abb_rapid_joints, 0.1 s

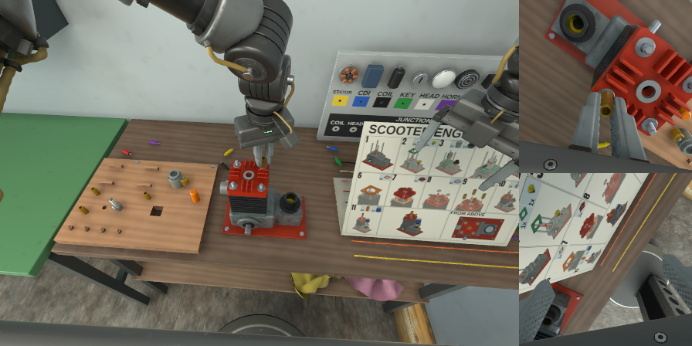R joints 140 46 -131 125 -70 26 -150, 429 -340 266, 0 0 -100, -76 -65 0, 110. L joints 125 -6 -130 99 -43 28 -145, 491 12 185, 0 0 -100, -36 93 0, 12. Torso joints 742. Base. Camera 125 4 606, 61 3 -79, 5 -100 0
T_ROB_R: MoveAbsJ [139.8,45.7,-131.4,124.5,-69.7,25.5,-149.7], vmax, fine, tool0;
T_ROB_R: g_MoveTo 110.0;
T_ROB_L: MoveAbsJ [124.6,-5.8,-129.7,99.1,-42.8,27.7,-144.6], vmax, fine, tool0;
T_ROB_L: g_MoveTo 12.0;
Set_torso [741.5];
Set_base [0.0,0.0,0.0];

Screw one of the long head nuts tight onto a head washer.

T_ROB_R: MoveAbsJ [139.9,45.8,-131.4,124.6,-69.7,25.5,-149.8], vmax, fine, tool0;
T_ROB_L: MoveAbsJ [125.2,-6.4,-130.8,99.3,-41.1,27.9,-152.8], vmax, fine, tool0;
T_ROB_L: g_MoveTo 0.0;
